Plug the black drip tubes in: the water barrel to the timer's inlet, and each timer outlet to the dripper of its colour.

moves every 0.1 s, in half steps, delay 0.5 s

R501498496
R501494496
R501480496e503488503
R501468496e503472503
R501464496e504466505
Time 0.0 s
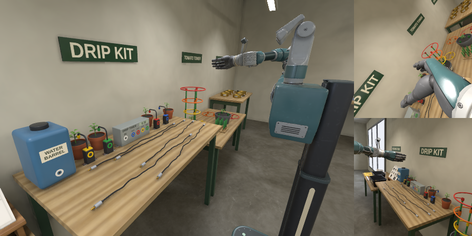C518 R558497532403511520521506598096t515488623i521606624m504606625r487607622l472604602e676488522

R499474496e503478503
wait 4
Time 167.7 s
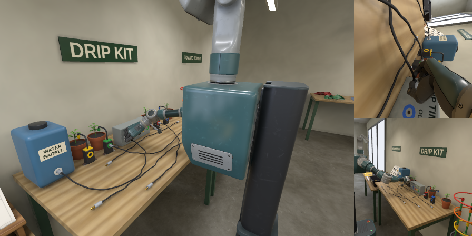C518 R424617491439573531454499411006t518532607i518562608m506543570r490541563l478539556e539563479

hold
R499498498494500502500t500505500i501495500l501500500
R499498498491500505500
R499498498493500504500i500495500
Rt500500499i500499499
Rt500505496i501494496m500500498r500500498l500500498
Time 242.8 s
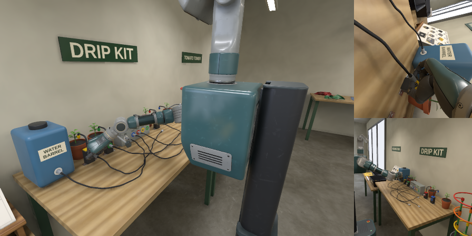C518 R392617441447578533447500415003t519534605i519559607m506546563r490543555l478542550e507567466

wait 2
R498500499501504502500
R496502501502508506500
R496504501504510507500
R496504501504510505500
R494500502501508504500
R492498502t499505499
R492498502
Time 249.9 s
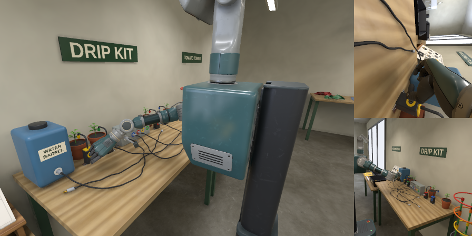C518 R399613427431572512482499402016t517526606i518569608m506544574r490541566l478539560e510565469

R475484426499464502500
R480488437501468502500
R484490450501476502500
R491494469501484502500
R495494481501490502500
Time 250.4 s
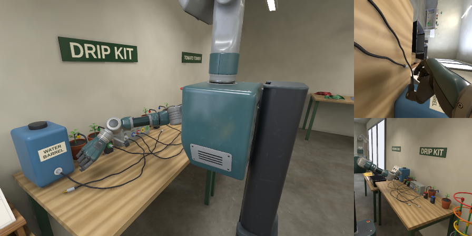C518 R393610407430571488516499401016t517526606i518569608m506544574r490541566l478539560e496568458

R499496488
R498498492502498499500
hold
hold
R501500498500500500500
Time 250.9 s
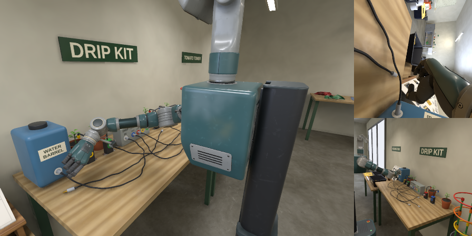C518 R389607394433569472538500407016t517526606i518569608m506544574r490541566l478539560e487566449

hold
R504502499
R517518508500502500500
R532536518500504500500
R544552529500506500500
R546558531500508500500e547530528
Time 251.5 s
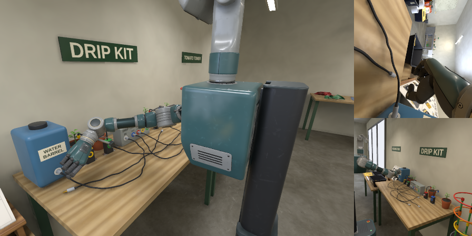C518 R389607393434569472540500408016t517526606i518569608m506544574r490541566l478539560e486566448

R538558523e536526517
R522550511
R509540502500500500500
R503530497
R501520498
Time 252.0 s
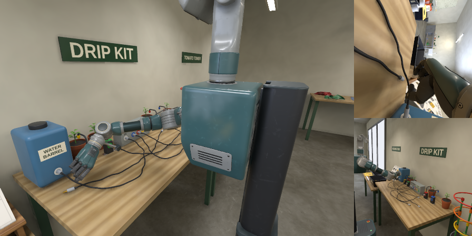C518 R396617399433569474536500407016t517526606i518569608m506544574r490541566l478539560e495572453

R501516498
R501510498
R501508498i499500500
R501508498
hold
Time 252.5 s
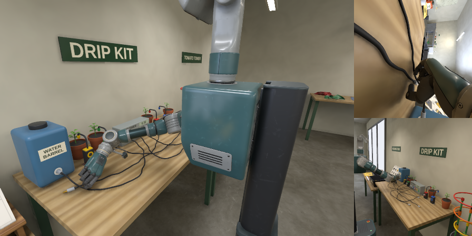C518 R399626401432569475535500406015t517526606i517569608m506544574r490541566l478539560e498576452

hold
R494506493
R486506487
R476504480
R470502473i499501502
R467500472i499502502
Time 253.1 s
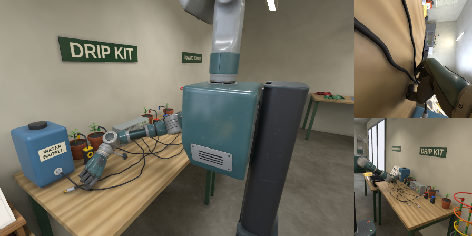C518 R399627401433569474535499406015t517526606i517568607m506544574r490541566l478539560e498577452

R468500474
R473500476
R478500481
R486502487
R492502494
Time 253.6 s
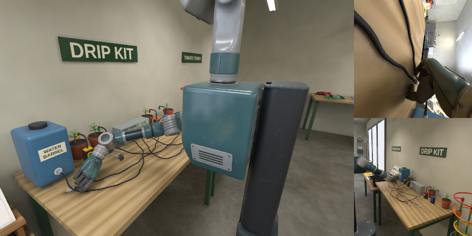C518 R393627396433570474535499406015t517526606i517568607m506544574r490541566l478539560e492576446

Ri500500501
hold
R497502497i500499501
hold
Rt500503500i500497500
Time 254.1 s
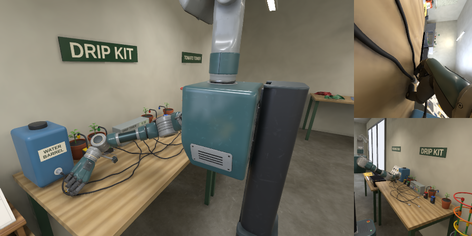C518 R389627393433570474535499406016t517526606i517569608m506544574r490541566l478539560e488576441

Rt500505500i501494500
R496504499
Ri500499499
hold
Rt500501500
Rt500501500
Rt500502500i500500501
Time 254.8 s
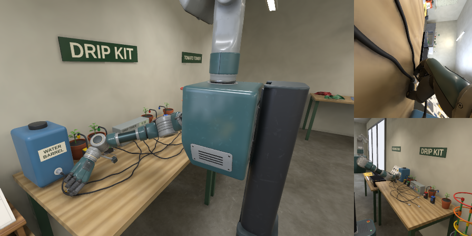C518 R389627392433569474535499406011t517529606i517567608m506544574r490541566l478539560e487576441

Rt500502500
Rt500502500
hold
hold
Rt500501500
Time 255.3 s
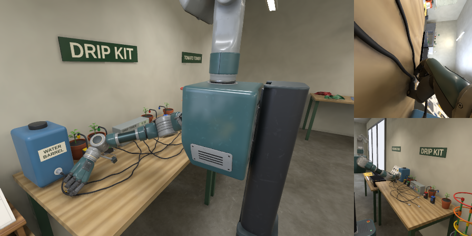C518 R388627393433570474535499406009t517531606i517568607m506544574r490541566l478539560e487576440

hold
Rt500499499i500497499
R498502499t501506496i501491496m500500498r500500498l501500498
R498500499t502513492i503484492m500500497r500500497l501500497
R498498501t503517491i504481491m500500497r500500497
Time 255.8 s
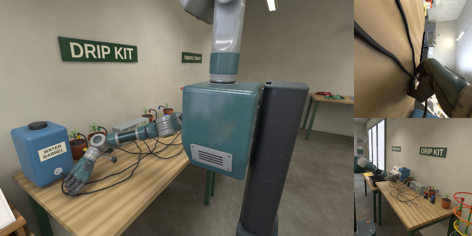C518 R388627393433570474535499406008t517533606i517568608m506544574r490541566l478539560e487575440

Rt500499501i500497500m500500501r500500501l500500501
Rt500507497i500490496m500500499r500500499l500501500
Rt501515492i500483491m500500497r500500497l500501498
Rt502517490i503482491r500500497
Rm500500497r500500497l501501498
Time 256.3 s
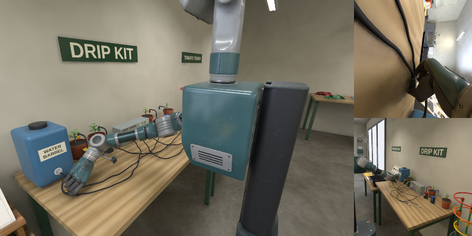C518 R388627392433569474535499406002t518537604i519564606m506544572r490541563l479539557e487575440

Rt503517489i500482490m500500497r500500497l501501498
Rt503518489m500500497l500501498
Rm500500497r500501497l500500498
Rt503518488i504481489m500500497l500500498
hold
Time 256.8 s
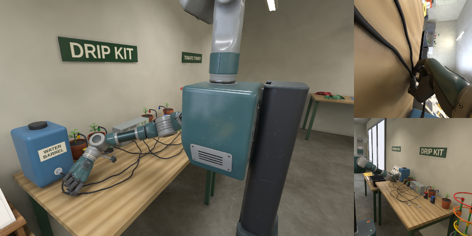C518 R388626393433570475535499406001t517537605i519563607m506544569r490541561l479540555e487575441

hold
R499508498m500501499r500501499l500501499
R499512498
R499514498
Re498498499
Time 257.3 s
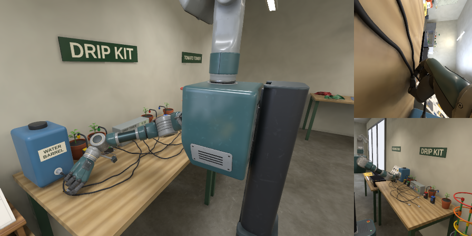C518 R388627393433569475535500406001t517537605i518563607m506544564r490541557l478541552e487575441

hold
hold
hold
R507510502
R515508508502502499500
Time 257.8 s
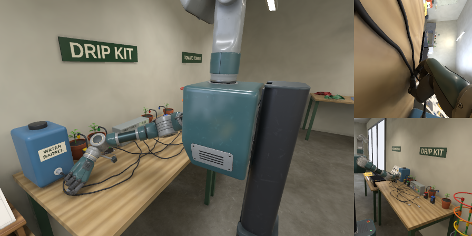C518 R388627393432569474535499406001t517537605i518563607m506545563r490542556l478542551e487575441

R526506518
R536502525500504500500
R541496528500504500500
R542492530
R536490525500502500500
R530490517500502500500
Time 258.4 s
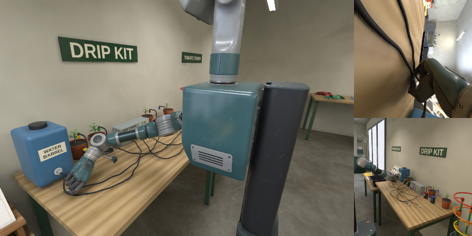C518 R389627393432569475534500406001t517537605i518563607m506545563r490542556l478542551e489575444

R517494508
hold
R501500498
hold
hold
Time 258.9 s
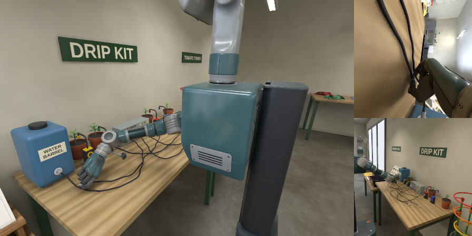C518 R399625401432569477532500405001t517537605i518562607m506545563r490542556l478542551e499576454

hold
R506492507500508500500
R514484519500516500500e525488528
R519478530501522502500
R521474538501526502500
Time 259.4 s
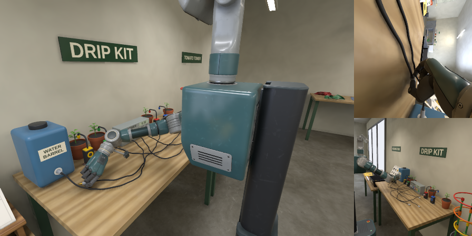C518 R400625402432569477532500405001t517537605i518562607m506545563r490542556l478542551e500576454

R524472543501530502500
R524470547501532502500
R517476547500534500500
R509480545499536496500e526466532
R501486541500536494500
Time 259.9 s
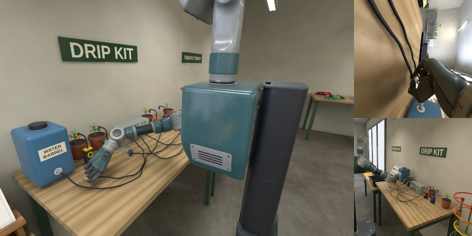C518 R403621408429569487518500402001t517537605i518562607m506545563r490542556l478542551e507574462

R499490540500536494500
R494494539500536494500
R490492538498536494500
R480496539497536490500
R471500539495534489500
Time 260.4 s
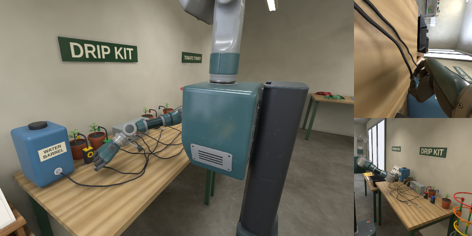C518 R406615421429570509487500401001t517537605i518562607m506545563r490542556l478542551e515566471

R461504538495530489500
R457508533495524491500
R461506525498516494500
R473504516
R486500508
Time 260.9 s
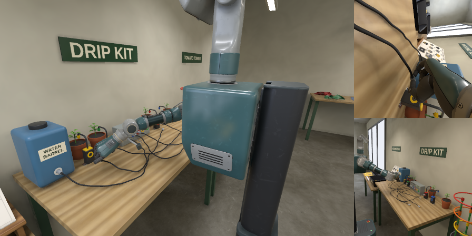C518 R403615433440575528458500409001t517537605i518562607m506545563r490542556l478542551e514564471

R493500504
R496500499
R497500497
hold
R501500498
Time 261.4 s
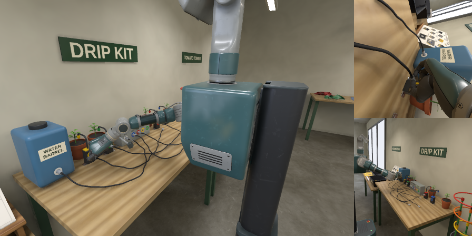C518 R394616439448579533447500415001t517537606i518562607m506545563r490542556l478542551e508565468

hold
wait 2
R500496500504504505500
R499492502507508509500e505502503
R497492503505508509500e502500501
R495494504
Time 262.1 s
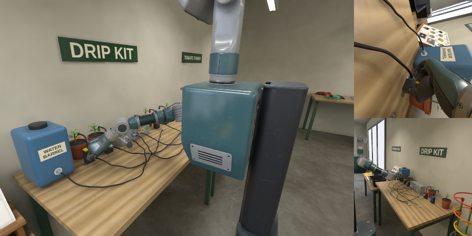C518 R394617440447579533447500415001t517537606i518562607m506545563r490542556l478542551e507565468

R492498502
R492500502
R492500502502500499500
R496498501
R497496503t503519487i504482489r499501500
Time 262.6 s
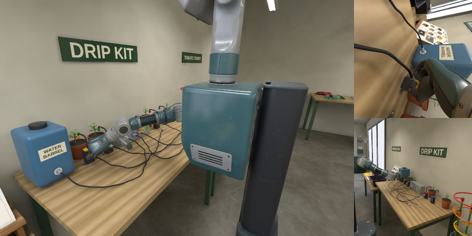C518 R393615441445575537443499418001t517537606i518562607m506545563r490542556l478542551e508565468

hold
R497498503
hold
hold
R495498505t503522484i504479487
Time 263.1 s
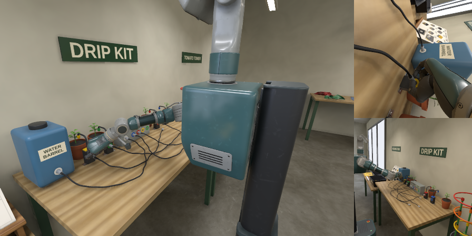C518 R391615442445575537443500417001t517537606i518561607m506545563r490542556l478542551e507564467

R491496507t504525481i505477485
R490496509t504526480i505476484
R489496511
Ri505476483
hold
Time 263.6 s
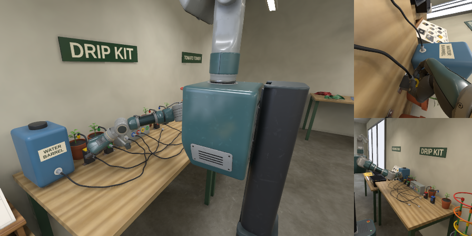C518 R391615442445575537444500417001t518537606i518561607m506545563r490543556l478542551e507564467

hold
R496498507t502514491i503486493
R499498504t501500500i500499500
R506504498501494502500t499499500i499501500
R514510492502486501500t499498500i497502500
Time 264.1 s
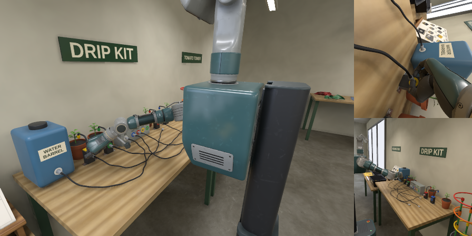C518 R390615443445575537444500417000t518538606i518561607m506545563r490543556l478542551e506564467

R518512484503482503500t500497500i499503500
R519508480503482503500
R512504484
Rt500497500i500499500m500499503r500499502l500499501
Ri500498500m500500506r500500504l500500503
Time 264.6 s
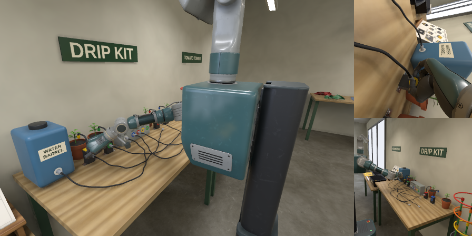C518 R391616443443574535447500415002t518537606i518563608m506545563r490543556l478542551e507564468

Rt500497500m500500506r500499504l500499504
Rm500500506r501497504
Rm500499505r501498504l501497504
Rt500503500i500497500m500499505r500499505l501498505
R504498493t500502499i500498499m500500502
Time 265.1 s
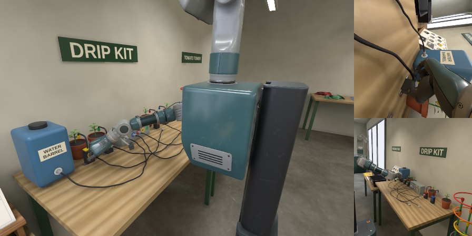C518 R393617440439573531454500411006t518533606i518564608m506544566r490542558l478541552e508564469

R507496490t500509496i501491496m500500499r500501500l500501500
R507498490t500503500i500497500m500500501r500500501l500501500
R503498495500498500500t500505498i501494498m500500499r500500499l501500499
R497500497t502513494i503488493m500500497r500500497l501500498
R494498500t503518490i504483489r500500497
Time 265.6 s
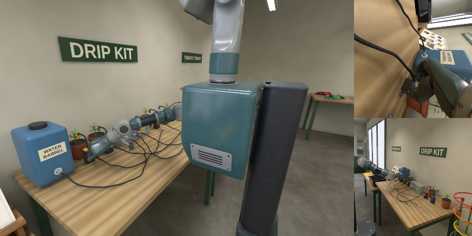C518 R393617440439573531454500411004t518533606i518561608m506543574r490540565l479539559e508564469

R490496503t502516492i503485491m500500497r500500497l501500497
R487496506t501513493i503487493m500500497r500500497
R486496508t500509495i502490495m500500497l500500498
R484496511t499506497i501493497m500500497r500500497l500500498
R484498511t499504499i501495498m500500497l500500498
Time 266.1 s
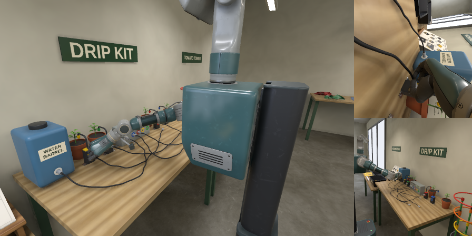C518 R394617439439573531455500411000t518538605i519557607m507543571r490540563l479539557e509564469

R488500508t499501501i500496499m500500497r500501497l500501498
R490500507t499500502i500497500m500501498
Ri500498500l500501499
Rt499499502i500499500m500501501r499501501l500501500
R488500510m500500502r499501502l500500501
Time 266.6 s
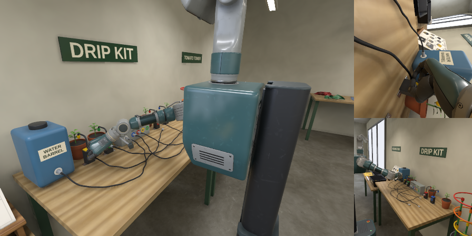C518 R392616440439574530455500411000t519538603i519557607m507543566r490540559l479539554e507563468

Rm500500503r500500503l500500502
Rl501499502
R490500507t499500501i500498500m500500501r500500501
R493500504t500500501i500499500m500500499r500500499l500500499
R498502501t500499500i500501500
R502504499i500502500
R505506496t500497501i500503500
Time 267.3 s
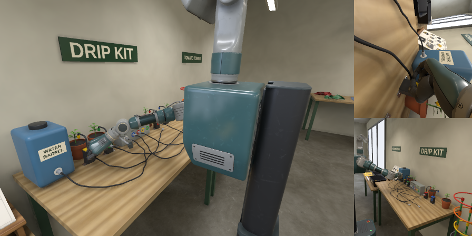C518 R392616440439573530455500410000t519538603i519557606m507544567r490541560l478540554e507563468

R509506493
R508506492t500498501
R506502492t500499501i500501501m500500501r500500501l500500501
Rt499498501i499501501m500499505r500499503l500500502
Rt499498502i499501501m500500506r500498503
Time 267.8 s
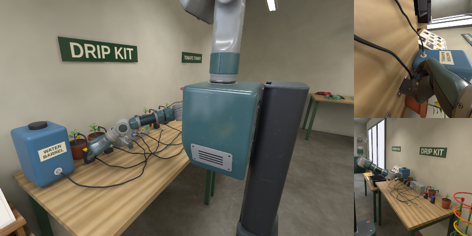C518 R392617440439573531455500411000t518537602i519558606m507544566r490541559l478540553e508564468

Rt499498502i499501501m500500506r500498503l500500502
Ri500501501m500500502r500500502
Rt500499501m500500502r500500502l500500502
Rt500502500i500498500r500501503l501499504
R501498498t500503499i500497499l501499503
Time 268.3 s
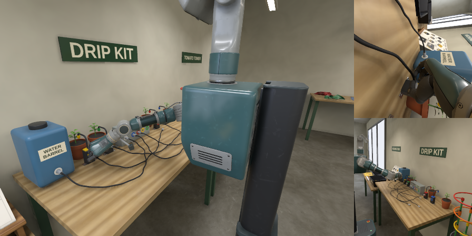C518 R393617440439573531455500411003t518534605i518561607m507543570r490540561l478540555e508564468

Rt501510496i502491496m500500498r500501499l501499500
Rt501500500i500499500m499500501r500500501l500500501
Rt501507497i501493497m500500499r500500499l500500499
Rt501512493i502488493m500500497r500500497l500500497
Rt501511494i502490494r500500497l501500497
Rt500508497i501493497m500500497r500500497l501501497
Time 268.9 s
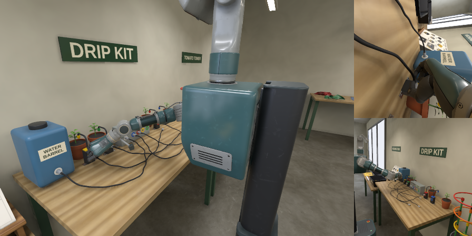C518 R393617440439573531455500411000t518537605i519557606m507544573r490540565l479539559e509564468

Rt500505498i500495498m500500497r500500497l501501498
R499498498t500503499i501496499m500500497l500500498
R498498499t500502499i501497499m500500497r500500497l500500498
R494498502t500502500i500498500m500500497r500501498l500500498
R493496504t500501500m500501498l500501499
